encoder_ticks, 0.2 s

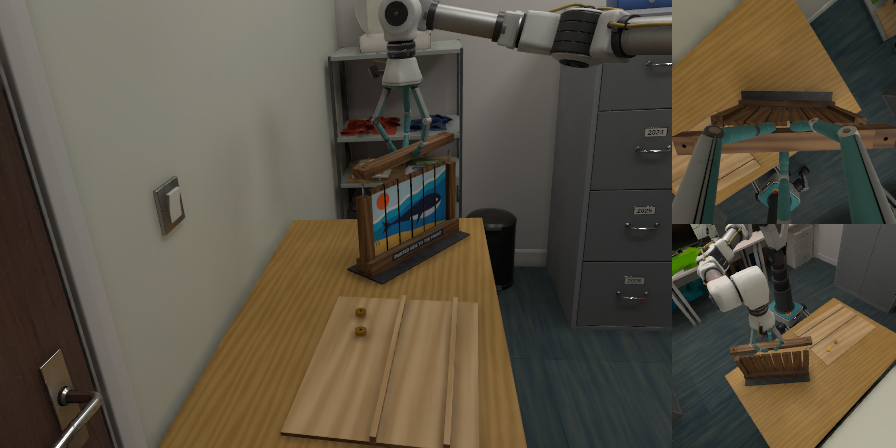R joints 80 69 -57 54 -107 103 -32, 549 -631 255, 0 0 -100, -97 -23 0, 33, tips 0 -21 197, 18 7 197, -24 14 200. Torso joints 316. Base. Camera 679 574 595, 3 -92 -38, -100 0 -8
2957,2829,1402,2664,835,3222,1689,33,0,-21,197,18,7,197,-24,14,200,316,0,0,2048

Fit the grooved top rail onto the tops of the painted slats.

2953,2835,1401,2652,831,3213,1680,18,0,-17,196,10,6,195,-10,4,196,316,0,0,2048
